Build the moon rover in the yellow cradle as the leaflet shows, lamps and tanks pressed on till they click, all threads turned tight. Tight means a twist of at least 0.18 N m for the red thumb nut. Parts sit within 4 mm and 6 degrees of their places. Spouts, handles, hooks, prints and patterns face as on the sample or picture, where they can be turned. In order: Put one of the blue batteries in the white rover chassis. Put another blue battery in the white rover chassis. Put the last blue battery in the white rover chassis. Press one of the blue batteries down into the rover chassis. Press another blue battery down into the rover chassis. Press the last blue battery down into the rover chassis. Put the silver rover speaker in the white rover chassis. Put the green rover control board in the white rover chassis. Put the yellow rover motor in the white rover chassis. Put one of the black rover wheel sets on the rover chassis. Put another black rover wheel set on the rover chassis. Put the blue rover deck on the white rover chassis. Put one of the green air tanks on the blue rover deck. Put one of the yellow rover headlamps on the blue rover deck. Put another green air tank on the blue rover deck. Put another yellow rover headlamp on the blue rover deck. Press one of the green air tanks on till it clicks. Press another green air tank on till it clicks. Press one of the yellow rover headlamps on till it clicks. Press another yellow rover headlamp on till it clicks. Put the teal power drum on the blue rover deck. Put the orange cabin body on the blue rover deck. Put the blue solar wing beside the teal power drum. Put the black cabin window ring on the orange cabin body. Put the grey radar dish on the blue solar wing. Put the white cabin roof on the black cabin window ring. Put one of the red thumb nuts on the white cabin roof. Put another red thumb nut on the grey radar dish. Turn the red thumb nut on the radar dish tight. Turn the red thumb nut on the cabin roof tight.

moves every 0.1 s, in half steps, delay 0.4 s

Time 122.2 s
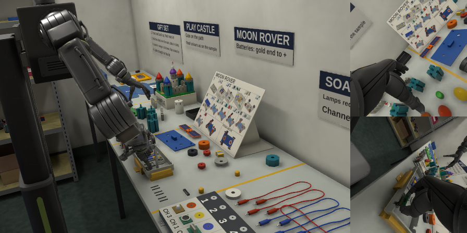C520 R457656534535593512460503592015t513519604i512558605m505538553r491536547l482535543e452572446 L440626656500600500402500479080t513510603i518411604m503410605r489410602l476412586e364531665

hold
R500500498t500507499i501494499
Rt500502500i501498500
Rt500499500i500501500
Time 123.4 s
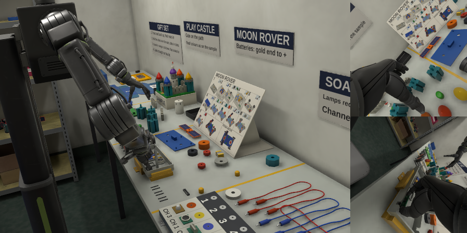C520 R457658534535593513460502592020t512516604i512560605m505538553r491536547l482535543e452573447 L440626656500600500402500479080t513510603i518411604m503410605r489410602l476412586e364531665

Ri500503500
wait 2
R498480498
R498458498
R498424498m500500502r500500501l500500501
R498400500m500500505l500499503
R500386500r500498505l501498505
R500384500i500499500m500500505r500499503l501499504
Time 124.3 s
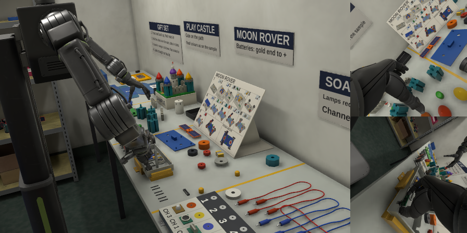C520 R457656534535593513460502592021t512516604i512563605m505538553r491536547l482535543e452572446 L440626656500600500402500479080t513510603i518411604m503410605r489410602l476412586e364531665

R500400498m500499504r501498504l500500503
R498424498m500499504r501499503l500500502
R498454498
Rr500500502l500500501
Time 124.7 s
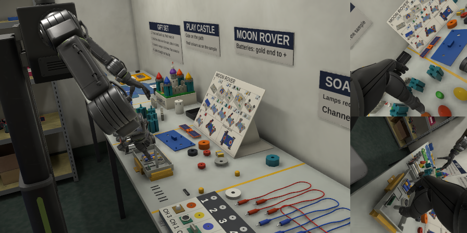C520 R457640534535593513460502592022t512516604i512563605m505537558r491534550l482533546e454564441 L439626656500600500402500479080t513510603i518411604m503410605r489410602l476412586e364531665

Rl500500501
hold
hold
Rr500500501
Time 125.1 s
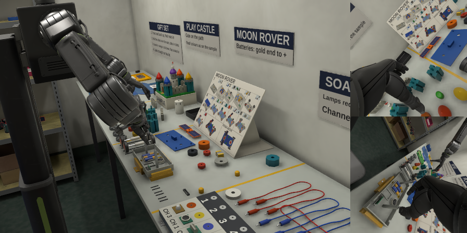C520 R457629534535593513460502592021t512516604i512562605m505536562r492533554l482533549e456560438 L440626656500600500402500479080t513510603i518411604m503410605r489410602l476412586e364531665

B502506500
B506516500
B510528500
B513538500
B516547500
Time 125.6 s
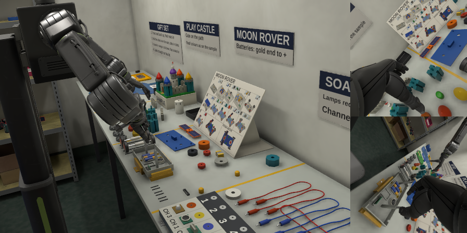C520 R457628534535593513460502592021t512516604i512562605m505536562r492533555l482533550e456560439 L440626656500600500402500479080t513510603i518411604m503410605r489410602l476412586e364531666

R497498506 B518553500
B520556500
B521558500
B520557500
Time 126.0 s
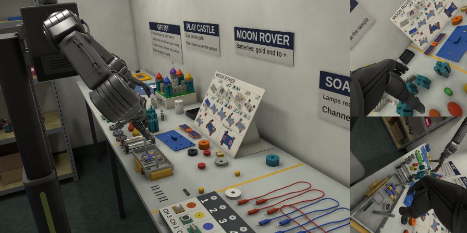C520 R457628548535593514460502592021t512516604i512562605m505536562r492533556l482533550e455560456 L439626670500600500402500479080t513510603i518411604m503410605r489410602l476412586e363531682

B518554500
B517548500
B515541500
B511532501
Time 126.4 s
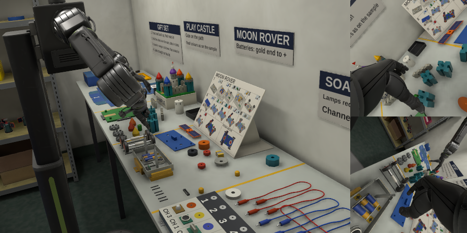C520 R455628575535593513460502592021t512516604i512562605m505536562r492533556l482533550e453560482 L437626697500600500402500479080t513510603i518411604m503410605r489410602l476412586e362531709

B507521500
B503509500
hold
hold
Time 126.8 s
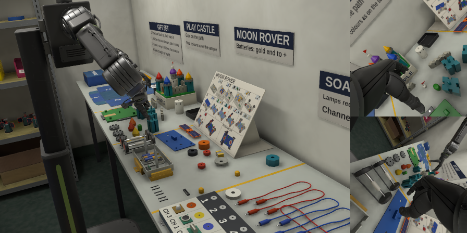C520 R454628597535593513460502592021t512516604i512562605m505536562r492533556l482533550e452559502 L436627718500600499402500479080t513510603i518411604m503410605r489410602l476412586e360531728

hold
hold
hold
hold
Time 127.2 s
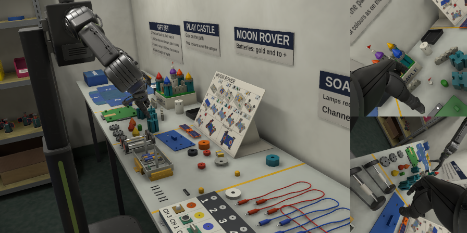C520 R453628600535593513460502592021t512516604i512562605m505536562r492533556l482533550e452559504 L436626721500600500402500479080t513510603i518411604m503410605r489410602l476412586e360531731

hold
hold
hold
Re488510498
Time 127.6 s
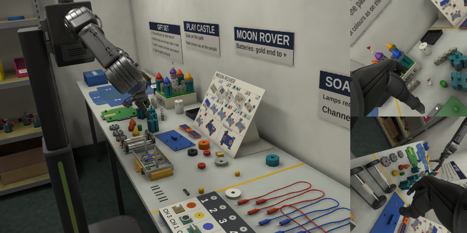C520 R454628600535593513460502592021t512516604i512562605m505536562r492533556l482533550e452560504 L436627722500600500402500479080t513510603i518411604m503410605r489410602l476412586e360531731

Re471520494
Re456530492
Re446534491
Re441538494
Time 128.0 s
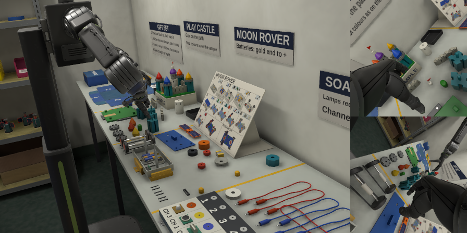C520 R453628600535593513460502592021t512516604i512562605m505536562r492533556l482533550e452560504 L436626721500600500402500479080t513510603i518411604m503410605r489410602l476412586e360531731

Re435542497
Re435540499
hold
hold
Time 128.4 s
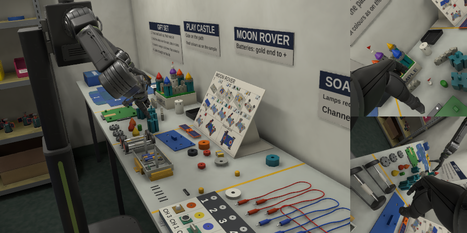C520 R453628600535593513460502592021t512516604i512562605m505536562r492533556l482533550e444565503 L436626722500600500402500479080t513510603i518411604m503410605r489410602l476412586e360531731

hold
hold
hold
R509502493500508500500t500499500i500501500
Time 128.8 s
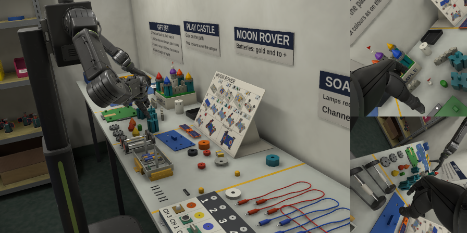C520 R453628600535593513460502592021t512516604i512562605m505536562r492533556l482533550e436570503 L436626722500600500402500479080t513510603i518411604m503410605r489410602l476412586e360531731

R522506487500516502500
R541512478499528504500
R555516472499538504500e479506497
R564520467499544504500e473510498
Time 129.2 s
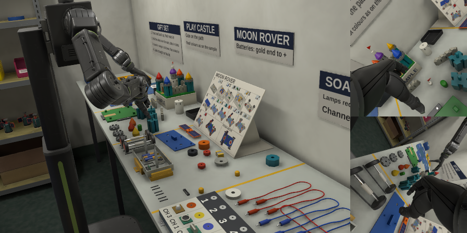C520 R454628600535593513461502592021t512516604i512563605m505536562r492533556l482533550e435570503 L436626722500600500402500479080t513510603i518411604m503410605r489410602l476412586e360531731

R566522465501546504500
R568522464501548504500
R570520464501548504500
R570520464501548504500
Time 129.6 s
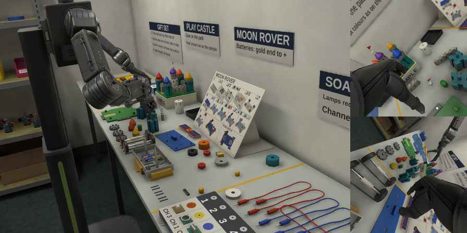C520 R462631595534594506479502598022t512515604i512563605m505536562r492533556l482533550e433571502 L436626722500600500402500479080t513510603i518411604m503410605r489410602l476412586e360531731

R570522464501548504500
R568522464501548504500
R570520464501548504500
R570520464503548504500
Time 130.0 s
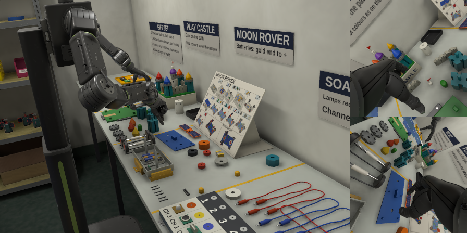C520 R474634589532595497506501600022t512515604i512563605m505536562r492533556l482533550e429573503 L436626722500600500402500479080t513510603i518411604m503410605r489410602l476412586e360531731

R570520464503548504500
R570522464503548504500
R570520464503548504500
R570520464503548504500
